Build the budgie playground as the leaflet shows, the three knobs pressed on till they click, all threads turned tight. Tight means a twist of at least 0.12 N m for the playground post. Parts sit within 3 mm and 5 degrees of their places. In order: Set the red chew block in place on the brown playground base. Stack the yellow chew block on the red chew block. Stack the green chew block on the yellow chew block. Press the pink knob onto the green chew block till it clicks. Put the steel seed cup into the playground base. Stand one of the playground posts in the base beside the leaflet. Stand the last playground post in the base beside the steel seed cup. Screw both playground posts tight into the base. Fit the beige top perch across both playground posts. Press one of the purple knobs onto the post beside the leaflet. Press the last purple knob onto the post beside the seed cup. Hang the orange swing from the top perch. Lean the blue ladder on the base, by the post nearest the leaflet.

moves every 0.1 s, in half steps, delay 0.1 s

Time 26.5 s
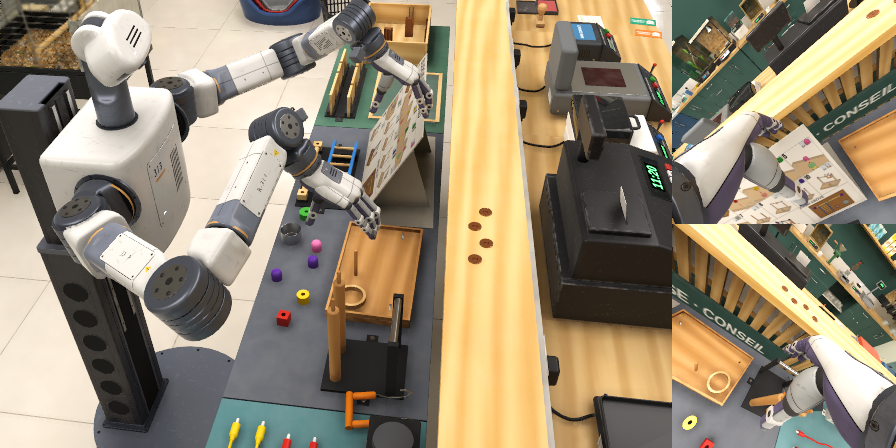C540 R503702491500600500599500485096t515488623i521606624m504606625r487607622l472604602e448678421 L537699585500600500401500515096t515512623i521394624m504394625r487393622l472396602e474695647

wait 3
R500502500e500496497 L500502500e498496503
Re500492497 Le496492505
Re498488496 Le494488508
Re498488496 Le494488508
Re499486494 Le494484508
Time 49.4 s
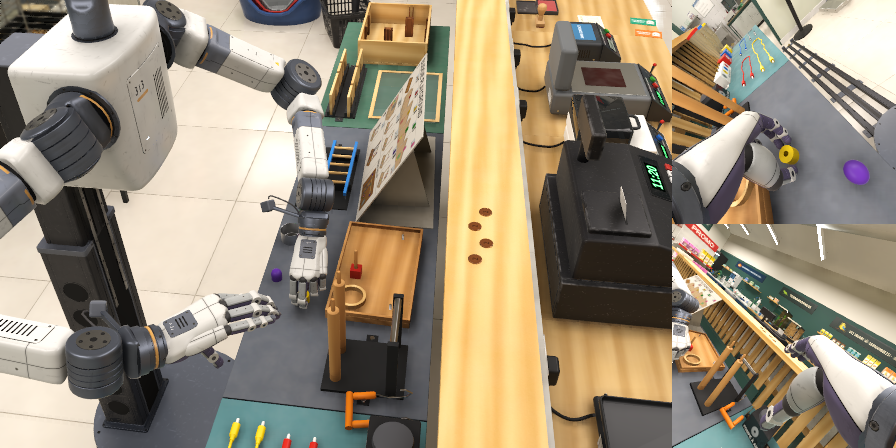C540 R465697420555577533566436540096t515488623i521606624m504606625r487607622l472604602e346670412 L482770512500600500516500599029t515475624i524431625m506432625r490459566l479461559e477698613

Lt502490497i499503499m500503498r500500497l500500498
Lt502482495i498507498m499506497
L500496500t502483495i499509498m499508497r500500497l500500497
L500484500t501483495i499511497m499509497r500500497e509488502
L503468500i499512497m500509497l501499498
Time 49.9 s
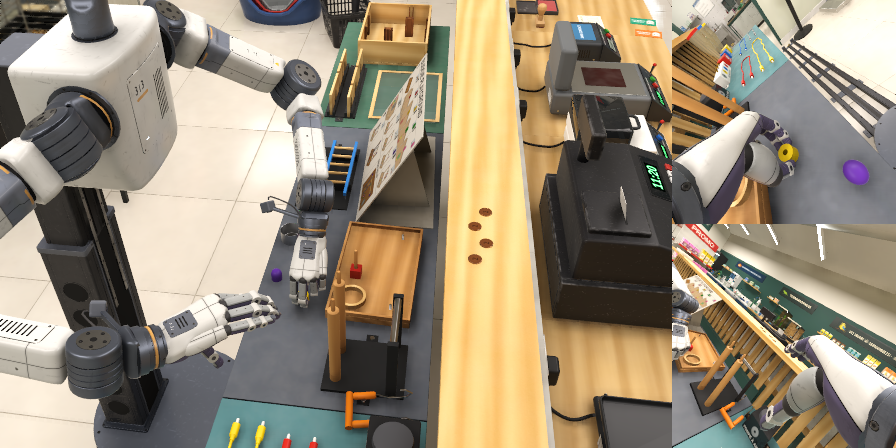C540 R465697420555577533566436540096t515488623i521606624m504606625r487607622l472604602e346670412 L481770512500600500516500599019t515469624i524434625m506436625r490460563l479460557e477698613

L515446506r500500497l501499498
L529428514m500507498r500500497l500499498
L551416525
L566414535r500499497l500500498
L582422541
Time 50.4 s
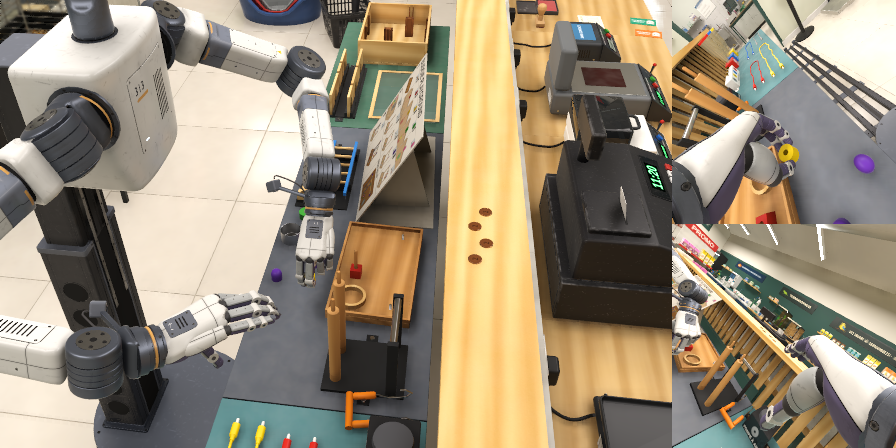C540 R465697420555577533566436540096t515488623i521606624m504606625r487607622l472604602e346670412 L487756515500600500516500599018t514469624i525435625m506437625r491460559l479459554e481690617

L589438544l500499498
L587462545r499499498
L572484537
L548506523e502492501
L524516511501500498500e502496497
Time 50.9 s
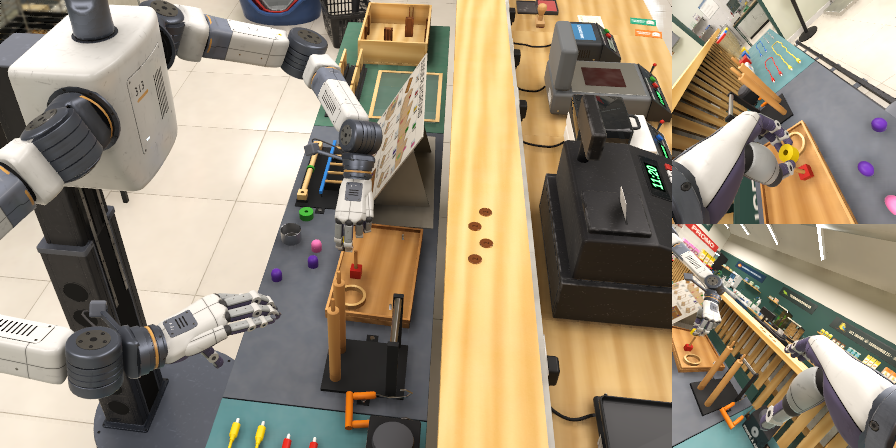C540 R465697420555577533566436540096t515488623i521606624m504606625r487607622l472604602e346670412 L508743526500600500516500599018t514469624i525435625m506437625r490458556l478458551e482682623

L505516504e500502497
hold
hold
hold
hold
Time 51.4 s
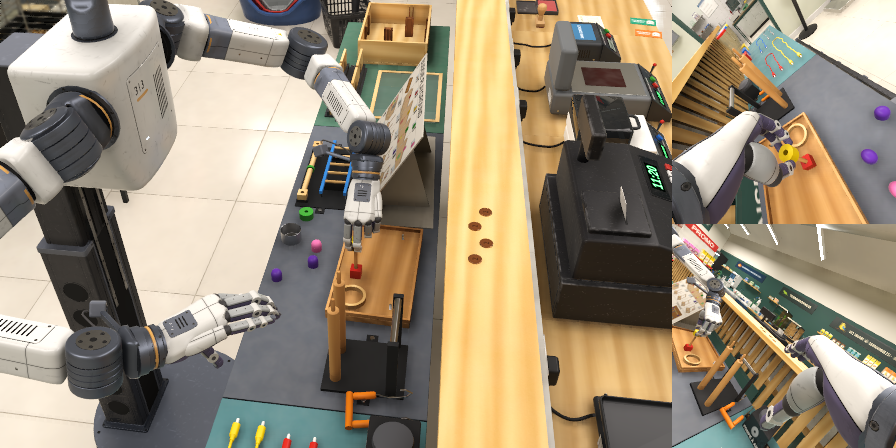C540 R465697420555577533566436540096t515488623i521606624m504606625r487607622l472604602e346669412 L511745527500600500516500599018t514469624i525435625m506437625r490458556l478458551e483682622

L501502498
L503506500496500502500
L502508501
L502510501496498502500
L500510500
L500510500497500500500
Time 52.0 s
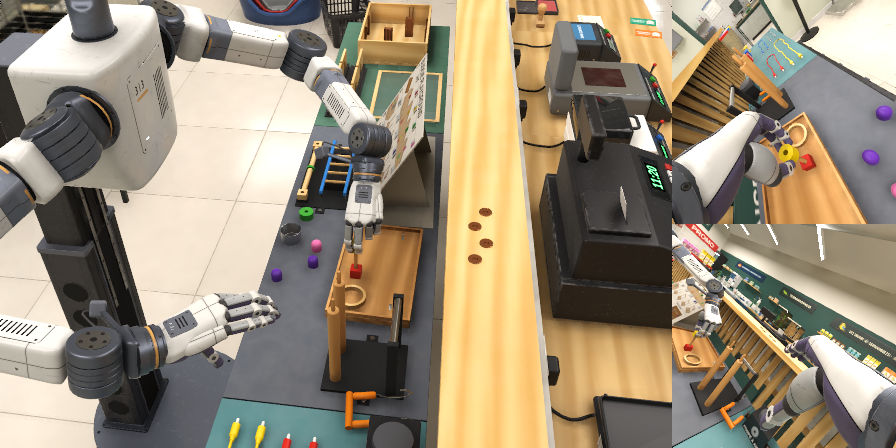C540 R465697420555577533566436540096t515488623i521606624m504606625r487607622l472604602e346669412 L511747527499600498515503599018t514469624i525435625m506437625r490458556l478458551e482683623

L500510500
L500510500
L500508500
L500506500
L500504500
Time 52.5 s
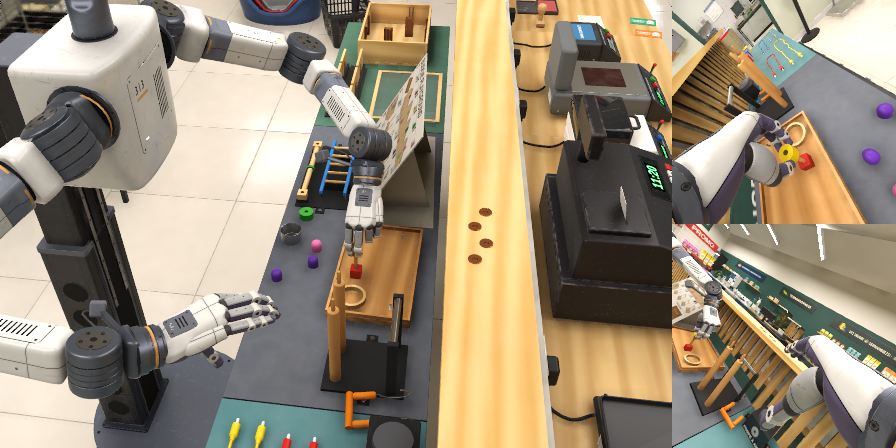C540 R465697420555577533566436540096t515488623i521606624m504606625r487607622l472604602e346669412 L511749527499600497515503599018t514469624i525435625m506437625r490458556l478458551e481685623

Li497511496r500499500
hold
hold
L500512500
L499526502
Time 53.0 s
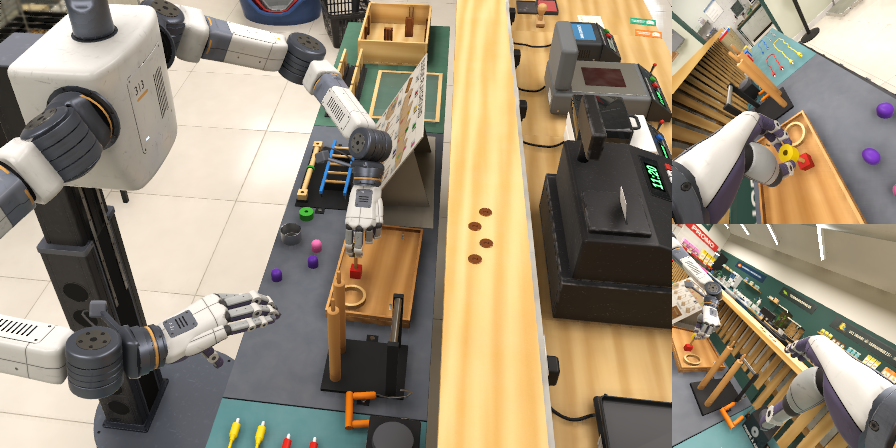C540 R465697420555577533566436540096t515488623i521606624m504606625r487607622l472604602e346669412 L511750527499600497515503599018t514469624i524435625m505437625r490457556l478458551e481685622

L499540502
L500542500
L500538500
L500526500t501487496i499509498m501505498
L500516500502500501500t500496499i500503499m500502499
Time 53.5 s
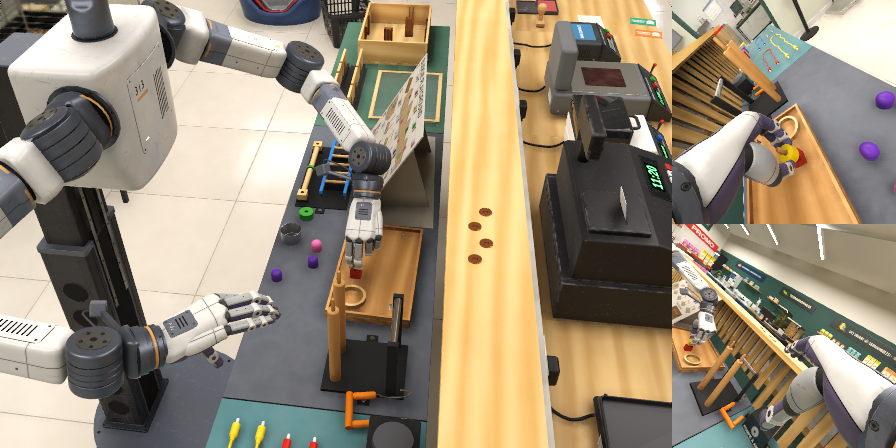C540 R465697420555577533566436540096t515488623i521606624m504606625r487607622l472604602e346669412 L511759527499600497515503599018t514469624i524435625m505437625r490457556l478458551e480689621

Lt500501500i500499500m500499500
Lt500503500i500497500m499497500
Lt500505500i499495500m500495500
Lt501508500i500492500m500491500r500501502l500501501
Lt501506500i500496500m501493500r500502506l501503503
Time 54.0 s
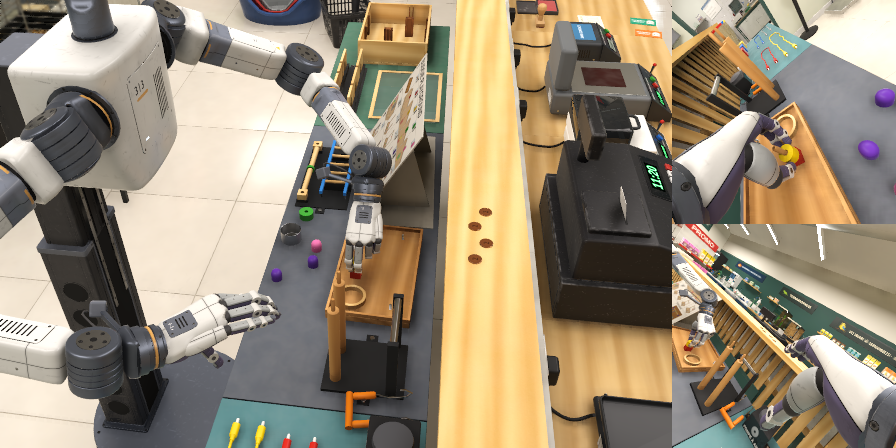C540 R465697420555577533566436540096t515488623i521606624m504606625r487607622l472604602e346669412 L511760527498600497515503599030t514475624i523429625m505431625r490458556l478458552e480690620

Lm501496500r500501504l501502505
L500496500r500501503l500501503
L500482500r500500502l500500502
L499462502l500500502
L496434505500502500500r500500502e509466522
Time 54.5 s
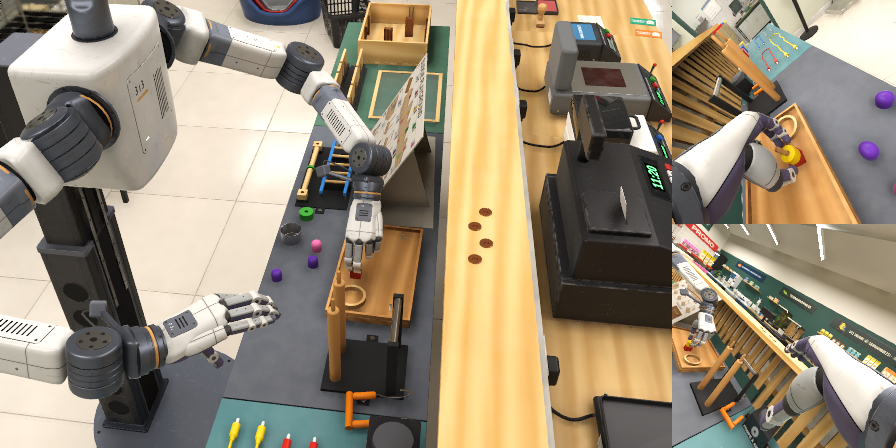C540 R465697420555577533566436540096t515488623i521606624m504606625r487607622l472604602e346669412 L511758527499600497516503599036t515479624i524428625m506427625r490459562l478461556e480690620

L491416516500506500500t500506500i500494500m500494500r500500502e509454532
L473438552500518500500r500500502l500500502e492464554
L453478593501532498500r500500502e472478574
L441514616501538498500m500499500r500500502
L439528619502540501500l501500501
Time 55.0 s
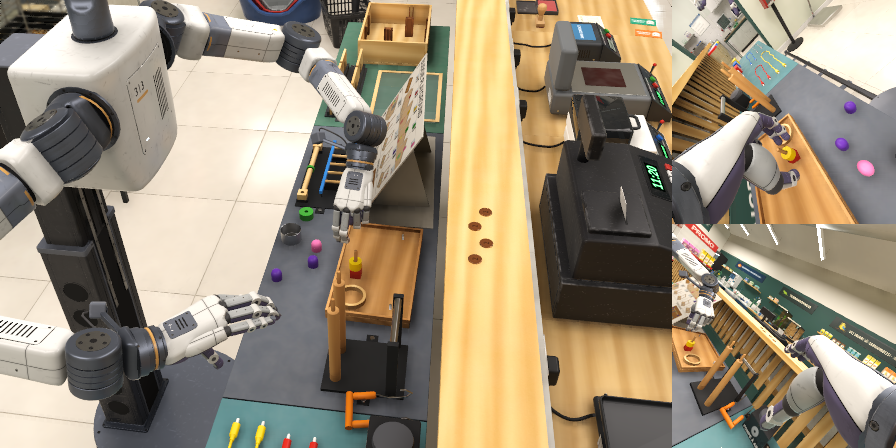C540 R465697420555577533566436540096t515488623i521606624m504606625r487607622l472604602e346670412 L504745540500600498530502595047t515484624i524422625m506422625r490459565l478461559e479682631

L438536616502542501500
L438536616503542500500
L438536616503542500500
L440536617502540501500e451484556
L447536605502536501500
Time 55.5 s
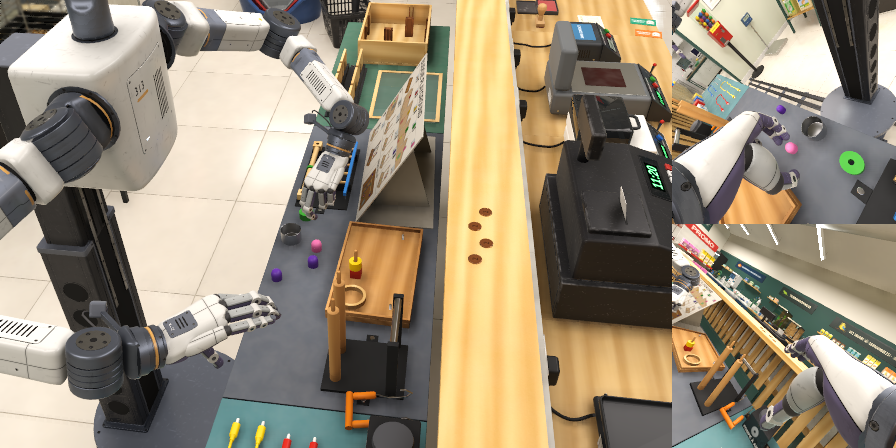C540 R465697420555577533566436540096t515488623i521606624m504606625r487607622l472604602e346670412 L489753570500600499562501579048t515485624i524422625m506422625r490459566l479461560e465681649

L455534587503530500500
L472534554503520500500
L486530525
L498520506
L500508500500500500500
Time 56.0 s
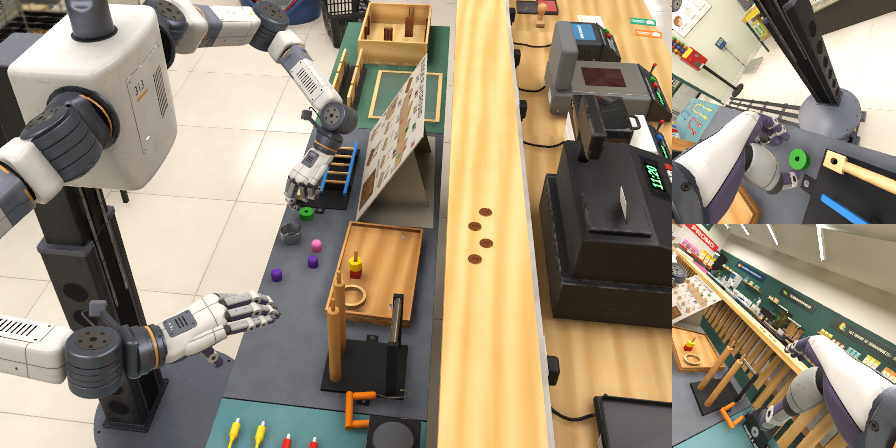C540 R465697420555577533566436540096t515488623i521606624m504606625r487607622l472604602e346669412 L481762585500600501575500566048t515485624i524422625m506422625r490459566l479461560e458679657

hold
hold
hold
L500518500
L502536501500502500500
L502546501
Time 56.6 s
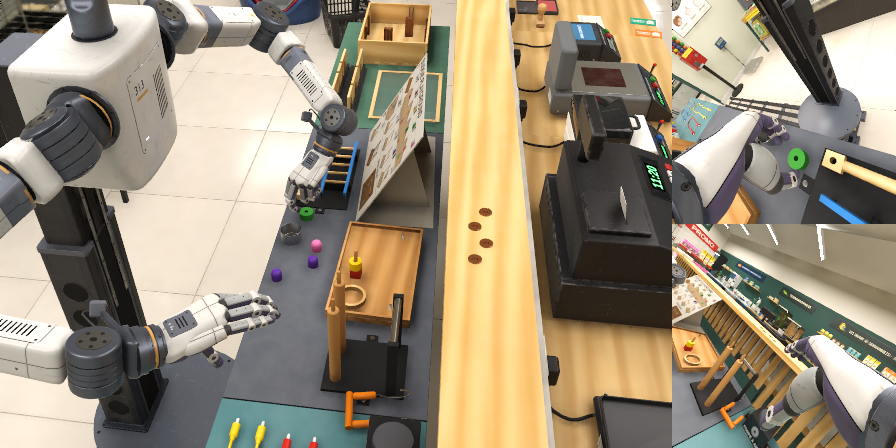C540 R465697420555577533566436540096t515488623i521606624m504606625r487607622l472604602e346669412 L481763585500600500575500566048t515485624i524422625m506422625r490459566l479461560e458680656

L502540501t500494500i500506500m500506500
L501524498t500488500i500512500m500512500
L500508500i500512500m500511500
Lt500498500i500501500m500501500
Lt501493499i499502499m500502499r500500498l500500498
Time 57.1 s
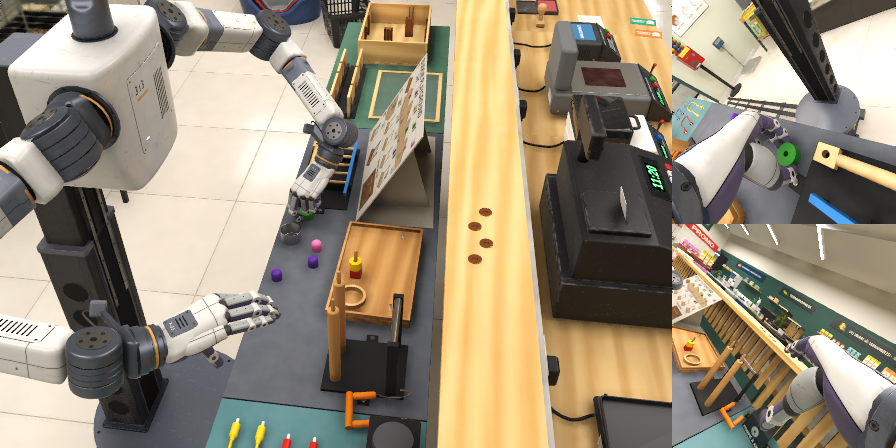C540 R465697420555577533566436540096t515488623i521606624m504606625r487607622l472604602e346669412 L481771585500600500576500565030t515476624i524431625m506431625r490459566l479461560e458684654

Lt502485496i499506498m500505497r500500497
L500498500t502482495i499509498m499508497l501500497
L500486500r500500497
L501470496t501484496i499511498m500508498r500500497l501499497
L512454477e515484496
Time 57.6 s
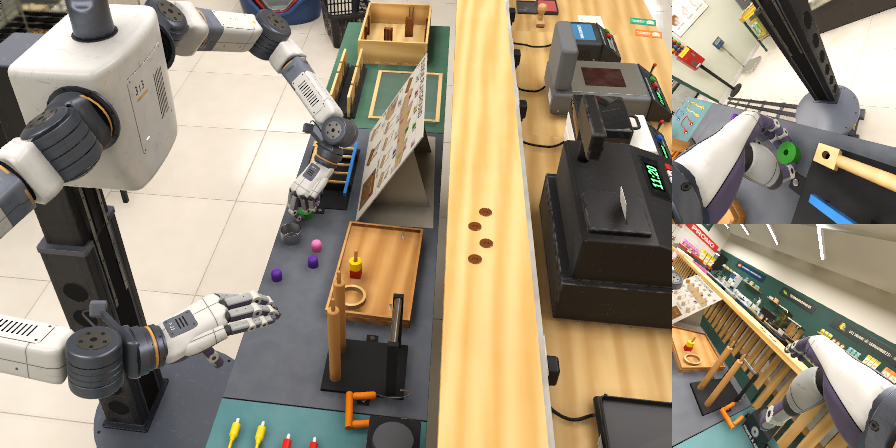C540 R465697420555577533566436540096t515488623i521606624m504606625r487607622l472604602e346669412 L481770585500600500576500565026t515473623i524430625m506432624r490459563l479461557e458683654

L524448451i498511497r500500497l500500498e533488480
L540450420l500500498
L549456401
L556458392t502483495r500499497l500499498
L555460393
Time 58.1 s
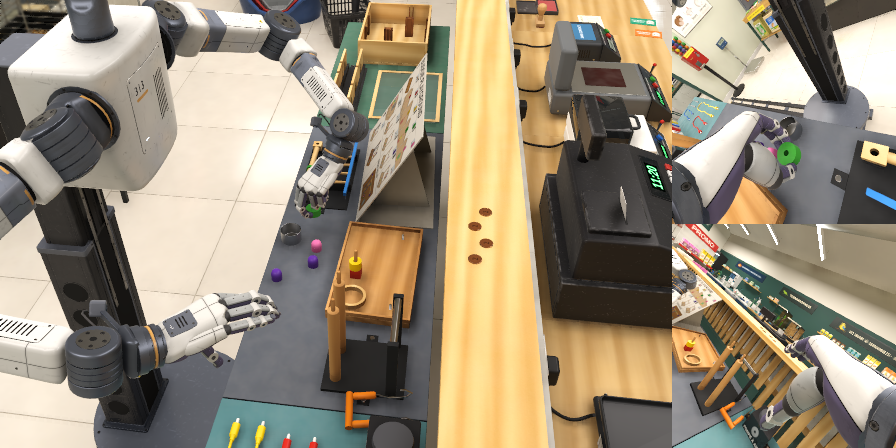C540 R465697420555577533566436540096t515488623i521606624m504606625r487607622l472604602e346670412 L488758571500600500576500565026t515474624i524432625m506433624r490459559l479460553e467682647

L553460392e559500411
L552462394e557494407
L552462394r499499499l500499499e550494403
L553462395e545492399
L548466406e536490405
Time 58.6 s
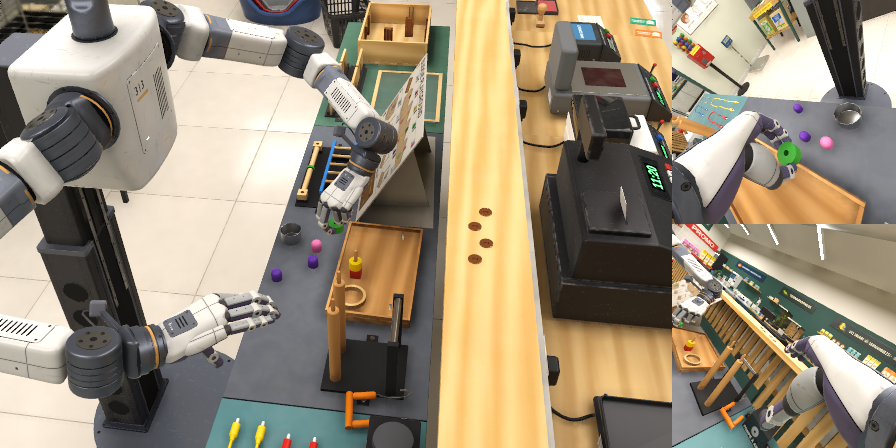C540 R465697420555577533566436540096t515488623i521606624m504606625r487607622l472604602e346670412 L502748544500600501576500565026t515474624i524431625m506433624r490458557l479459552e482683624

L539478421e524494418
L523498452e511498448
L511514478498500499500
hold
L500508500
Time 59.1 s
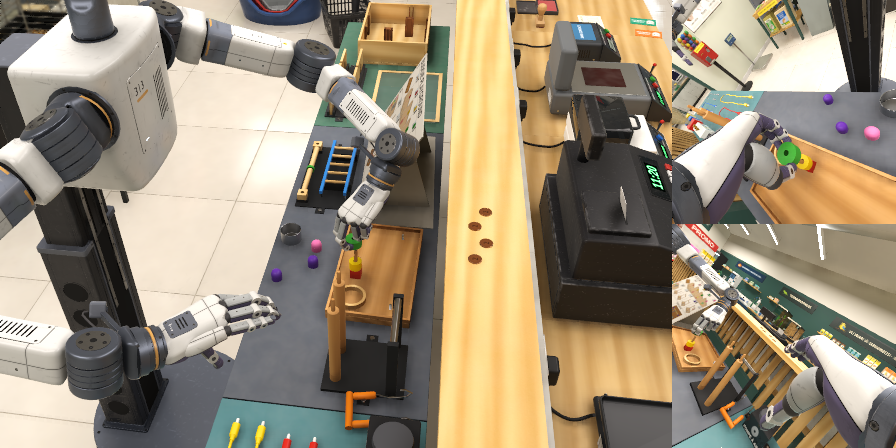C540 R465697420555577533566436540096t515488623i521606624m504606625r487607622l472604602e346670412 L510744527500600500576500565026t515474624i524431625m506433624r490458556l478458551e487682606

hold
hold
hold
L502502501
L504504501
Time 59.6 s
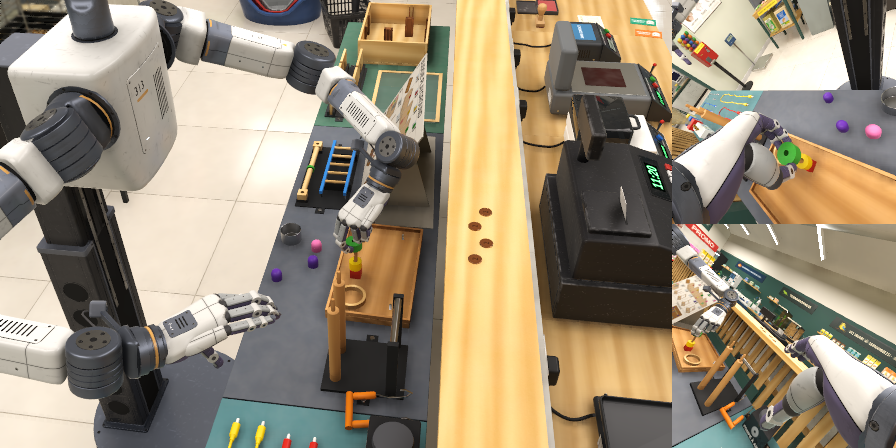C540 R465697420555577533566436540096t515488623i521606624m504606625r487607622l472604602e346670412 L510746527500600500576500565026t515474624i524431625m506433624r490458556l478458551e487682606

L504508498502500501500
L504508495
L502510497
L502510501
L499510502
